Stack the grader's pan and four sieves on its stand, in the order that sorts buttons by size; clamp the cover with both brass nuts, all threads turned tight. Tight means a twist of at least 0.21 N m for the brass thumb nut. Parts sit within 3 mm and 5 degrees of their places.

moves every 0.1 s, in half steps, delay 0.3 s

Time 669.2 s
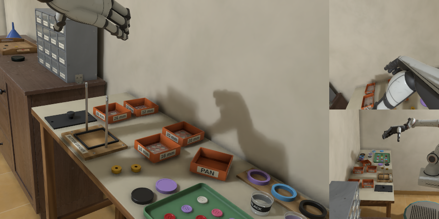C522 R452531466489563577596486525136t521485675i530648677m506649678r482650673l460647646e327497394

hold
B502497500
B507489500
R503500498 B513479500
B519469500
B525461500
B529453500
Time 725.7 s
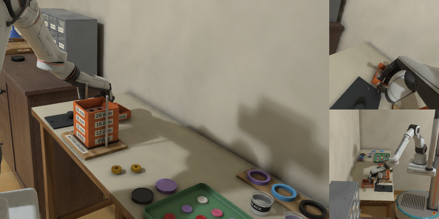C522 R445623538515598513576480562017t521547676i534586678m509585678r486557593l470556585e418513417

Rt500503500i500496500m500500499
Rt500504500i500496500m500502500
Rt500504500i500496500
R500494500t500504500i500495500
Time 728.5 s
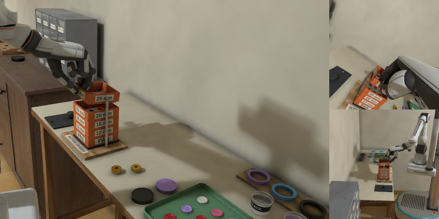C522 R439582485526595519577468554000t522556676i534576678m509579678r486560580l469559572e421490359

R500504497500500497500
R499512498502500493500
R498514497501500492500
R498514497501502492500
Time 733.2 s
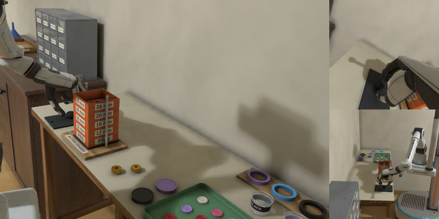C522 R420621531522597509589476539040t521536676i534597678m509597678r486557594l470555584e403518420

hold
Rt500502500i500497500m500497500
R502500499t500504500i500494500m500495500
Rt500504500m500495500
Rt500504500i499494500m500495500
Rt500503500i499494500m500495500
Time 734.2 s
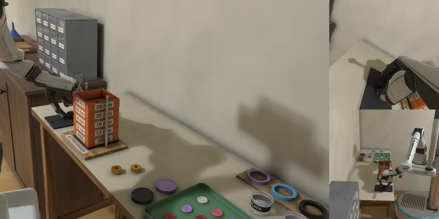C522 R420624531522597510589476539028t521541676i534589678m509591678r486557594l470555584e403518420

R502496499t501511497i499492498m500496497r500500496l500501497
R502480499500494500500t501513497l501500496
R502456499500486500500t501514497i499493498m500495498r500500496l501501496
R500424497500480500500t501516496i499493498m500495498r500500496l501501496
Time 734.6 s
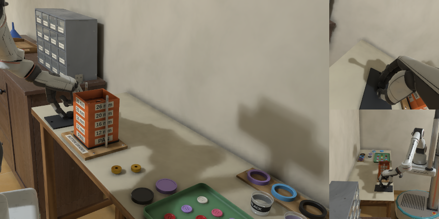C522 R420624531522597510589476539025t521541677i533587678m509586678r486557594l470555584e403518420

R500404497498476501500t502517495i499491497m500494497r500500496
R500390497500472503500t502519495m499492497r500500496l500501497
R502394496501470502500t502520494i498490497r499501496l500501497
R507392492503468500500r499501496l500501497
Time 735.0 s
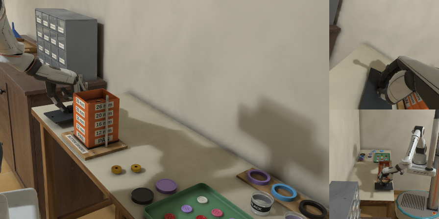C522 R420615531521597512585476547022t521542676i534586678m509586678r486557589l470557579e405513415

R512400486503466500500m500493497r500501496l500501497
R517410477506466498500
R523418470510466497500r500502498l500501498
R526434465515468496500
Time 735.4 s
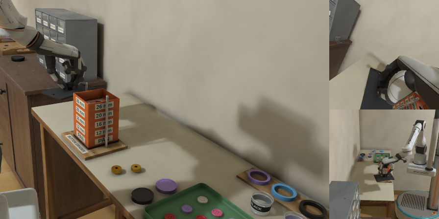C522 R420594531518597516574476563021t521543676i534585678m508585677r486557584l470558576e411501400

R529448463518470494500
R531458458521468494500r499502498
R531464458519468495500
R535468453516468498500
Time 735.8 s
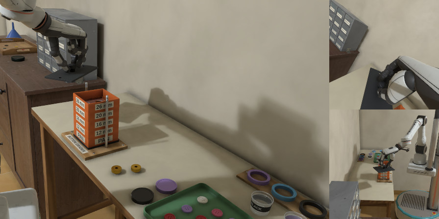C522 R424575526515595526554470579021t521543676i534586678m509586677r486559581l469559573e417493381

R534474456512470499500
R526484468507478500500
R515492481503488500500
R509494488500492500500
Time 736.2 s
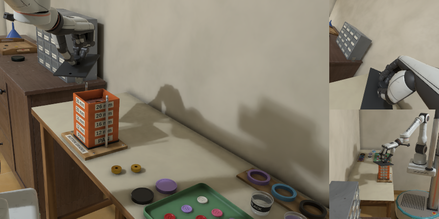C522 R431566517510589544529455585021t521543676i534586678m509586677r486561579l469559572e421490362

R511490491502494499500
R510490490503494500500
R510496487500492500500
R511500484497492500500t503519494i498489496
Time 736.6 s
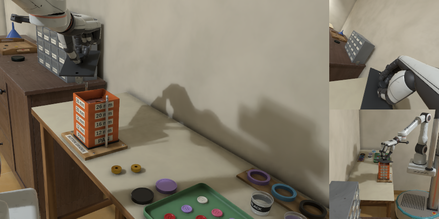C522 R434563513505588548519452586021t521543676i534586678m509586677r486561579l469559572e421490355

R511498484496494501500
R510492487498494501500
R521486479496484498500
R535482463490472497500
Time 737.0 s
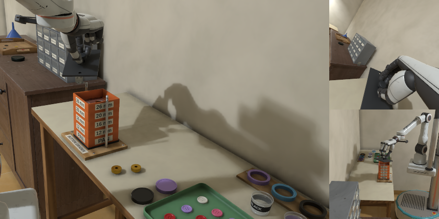C522 R437562510503587549513451586021t521543676i534585678m509586677r486561579l469559572e420490353

R542482453483470498500
R542486453479470496500
R540500460477470493500
R536514462477470493500
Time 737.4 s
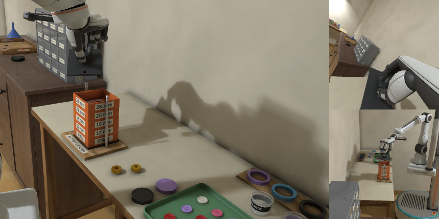C522 R440560506499589546504454588021t521543676i534585678m509585677r486561579l469559572e419490351

R528530468481472495500
R523546475486472498500
R516554485493474500500
R508548494498480501500
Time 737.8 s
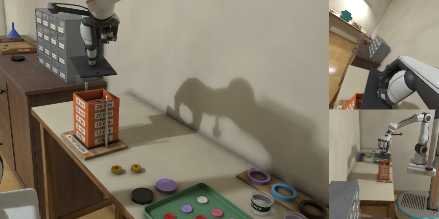C522 R449560495494595529478470593021t521543676i534585678m509585677r486561579l469559572e420490356

R502532496501486502500
hold
R500498497500500500500
Rt504520495m500494498
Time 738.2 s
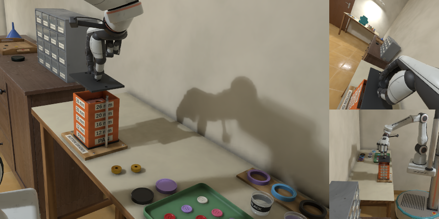C522 R452571491490597522461476589021t521543676i534585678m509585677r486561579l469559572e425490365

R500498497
R500502497497502500500
R503508498493504498500
R503514498493504498500
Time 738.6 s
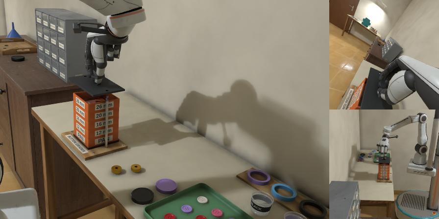C522 R452573491489597522459476588021t521543676i534585678m509585677r486561579l469559572e426490366

R500518497
R498520497
R499520498500500500500
R500520497
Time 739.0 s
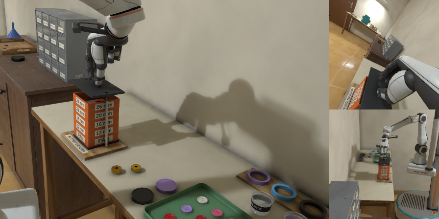C522 R453575491491598518461480590021t522543677i534586678m509586677r486561579l469559572e426490367

R500518497
R500512497
hold
hold
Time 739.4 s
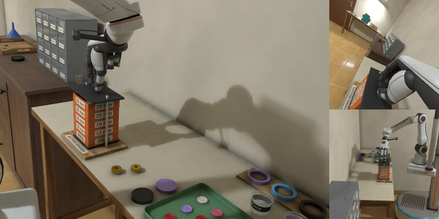C522 R453580491491598518461480590021t522543676i534586678m509586678r486561579l469559572e427491368

R500492497
R500480497
R499472498
R499468498
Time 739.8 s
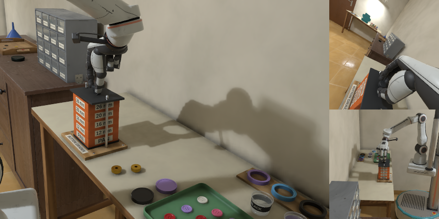C522 R453581491491598517461480590021t522544676i534587678m509586678r486561579l469559572e427491368

R500466497
R500472497
R500482497
hold
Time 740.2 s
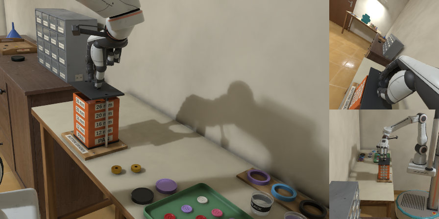C522 R453576491491598518461480590021t522544676i534586678m509586678r486561579l469559572e426491367

hold
hold
R500504497502498499500t502519494i497487496
R500512497503496498500
R502518499
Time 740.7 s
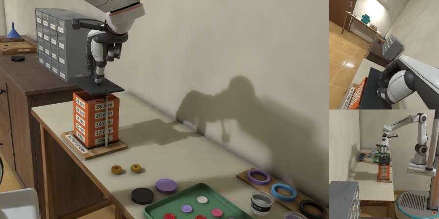C522 R453573491491598518461480590021t522544676i534586678m509586678r486561579l469559572e426490366

R502518499
R499520498
R498520497
R500520497
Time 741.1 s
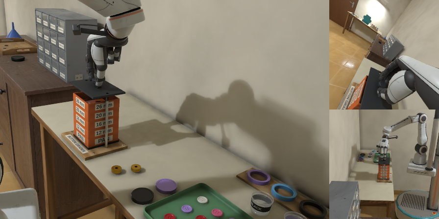C522 R453576491492598519459479589021t522544676i534586678m509586678r486561579l469559572e426490367

R500518497
hold
hold
R500498497
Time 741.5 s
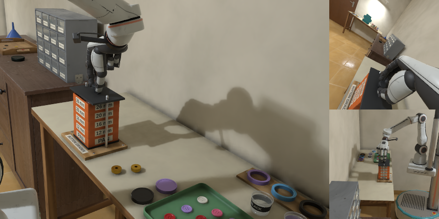C522 R453581491491598519459479589021t522544676i534586678m509586678r486561579l469559572e427491368

hold
Rt502514496i498491497m500495498
Rt500505499i499497499m500498499
Rt500499500i500501500m500501500
Rt500499500i500501500
Rt500499500i500502500m500502500
Rt500498500i500502500m500503500
Rt500495500i500507500m500507500r500499502l500499502
Rt500494500m500507500
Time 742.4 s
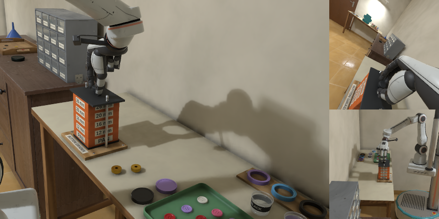C522 R453582491491598519459479589024t522542677i534588678m509587678r486561579l469559572e427491369

R500494497t500498500r500497508l501497507
R500478497r500498506l501499504
R504460492498500501500l501498507
R514446472499504498500r500500503l501499506
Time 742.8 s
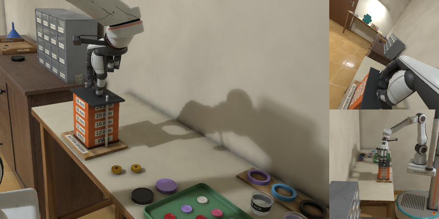C522 R453582491492598519459479589033t522538677i534593678m509592678r486560581l469559573e427491369

R524444449498510497500r500500503
R535468428495514496500r500500503
R541504416490514497500r500500503l501500501
R546526412488516497500r500500503
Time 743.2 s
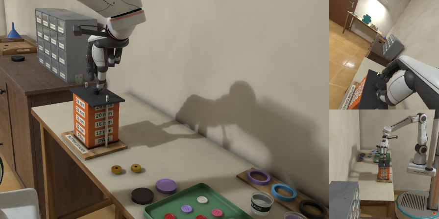C522 R454575488492598518460480589037t522537677i534595678m509596678r486558588l469556582e425490365

R546532412488516494500
R541540416488516494500r500499502
R541554418488516494500
R536570432491514494500
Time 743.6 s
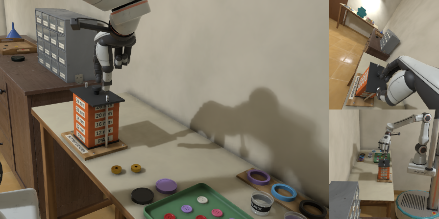C522 R462572473495599515469484594037t522538677i534595678m509596678r486558591l470556584e418490354

R527582444492510496500
R520592460490506497500
R514600472492504499500
R508602484494502499500
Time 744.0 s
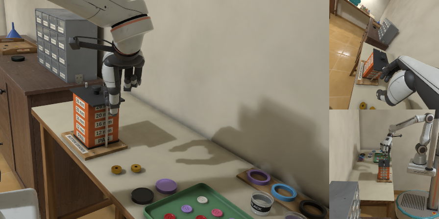C522 R471582455500600509480492598037t522537677i534595678m509596678r486557594l470556584e413491350

R502594493
R500576497
R498554497500500497500
R498524497
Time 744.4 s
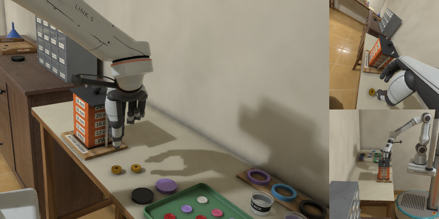C522 R475603447501600504485497599037t522537677i534595678m509596678r486557594l470556584e418490356

R499506498
hold
hold
R502512499500500497500
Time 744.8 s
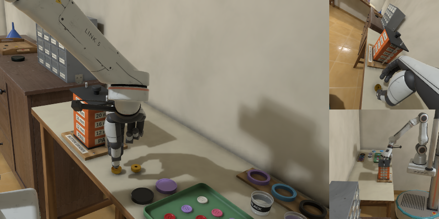C522 R476618447501600503485498599037t522537677i534595678m509596678r486557594l470556584e424490361

R503524498
R503530498
R502530499502500499500
R500526497
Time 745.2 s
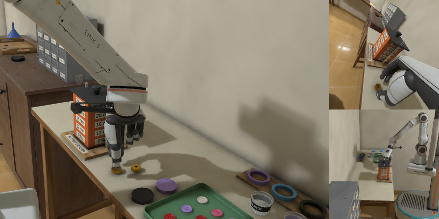C522 R476620447503600503485498599037t522537677i534595678m509596678r486557594l470556584e425490361

R499520496
R500510497
R499504498
hold
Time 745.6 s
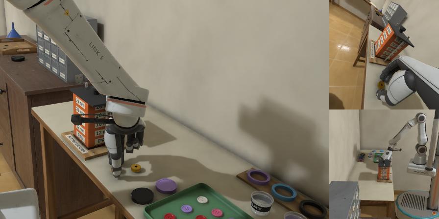C522 R476626447503600503485497599037t522537677i534595678m509596678r486557594l470556584e429491365

hold
R500502500t500505500i500494500m500495500
hold
Ri500493500m500495500
R500500500t500506500i500493500m500495500
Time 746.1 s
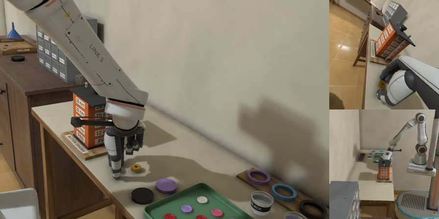C522 R476627447503600503485497599036t522537677i534595678m509596678r486557594l470556584e430491365

Rt500506500i500493500m500495500
Rt500505500i500493500m500495500
Rt500501499i500499499m500495500
Rt500504499i499496499m500499500
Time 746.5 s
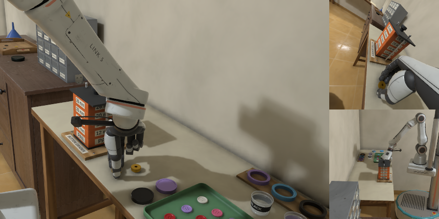C522 R476627447503600503485498599026t522541677i534587679m509589678r486557594l470556584e430491366

Rt500510498i499494498m500498499r500501499l500500499
Rt501515497i499492498m500496498r500500496l500500496
Rt501518495i498491497m500494497r500500496l501500496
Rr500500496l501501496
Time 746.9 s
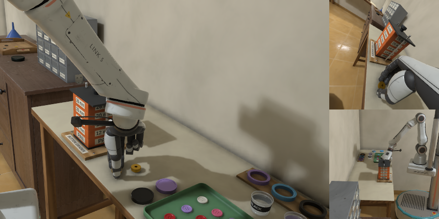C522 R476627447503600503485497599022t522541677i534584679m509585679r486557594l470556584e430491366

Ri498490497m500493497r500500496l501501496
R499494498r500500496
R499488498t502517496r500501496l500501497
R500476500497504500500m499493497r500501496l500501497
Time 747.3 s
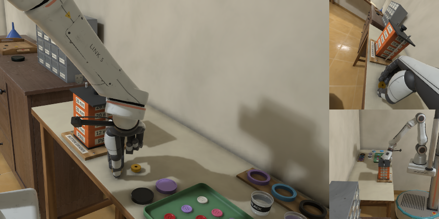C522 R476627447503600503485497599020t521543677i534584679m509585678r486557589l470556580e430491365

R503462500496508501500
R504444502497510500500t503517496r499501496l500501497
R505428504498514501500
R513416510501516502500
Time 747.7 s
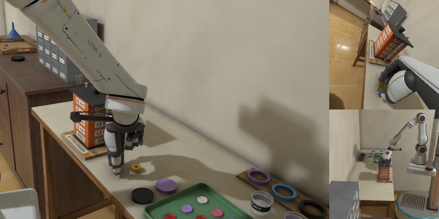C522 R476624447503600502487499599020t521543677i535583679m509585678r486558584l470558575e428490364

R521414517503516500500r500502499l500501499
R525414523504516499500
R527414529510516497500
R517424535518516497500r499502499
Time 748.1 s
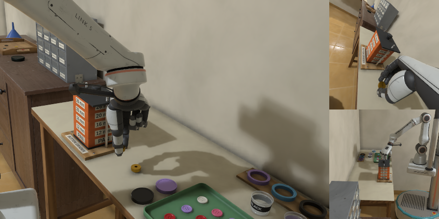C522 R478610448503600502496499600020t521543677i535583679m509585678r486558581l469558573e419490356

R508434540525516493500
R499448541528516491500
R492462539528518491500
R487468535527520489500
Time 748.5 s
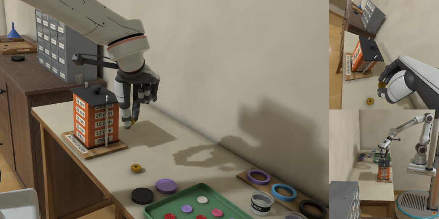C522 R483590457506599511510488599020t521543677i535583679m509585678r486561580l469559572e414490351

R479470531526522488500
R465472527521526489500
R454472522517528489500
R462474516510522493500
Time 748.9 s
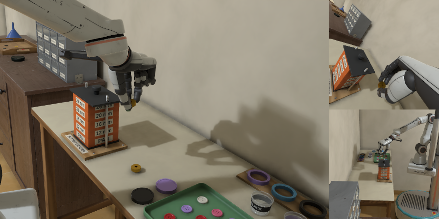C522 R482581467516594530522467592020t521543677i535583679m509585678r485561580l469559572e409492344

R479484506503514498500
R483496498495508504500
R480500497492506506500
R479500499492508506500
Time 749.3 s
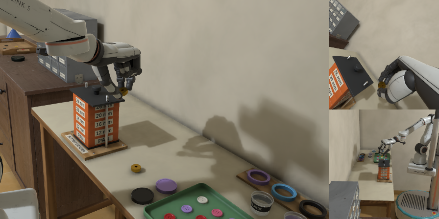C522 R475575472528589536536456582020t521543677i535583679m509585678r485561580l469559572e409494333

R482498499492508503500
R484492505489510506500
R480486513483514513500
R476486521476514518500
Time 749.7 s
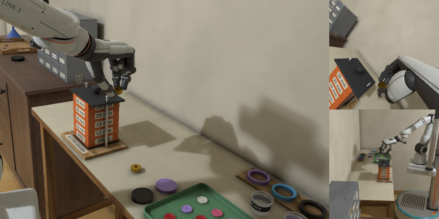C522 R471575471527592530542461582020t521543677i535583679m509585678r485561580l469559572e411495331

R473486531473508523500
R482498529474500525500
R496518518478494524500
R505522506488494517500
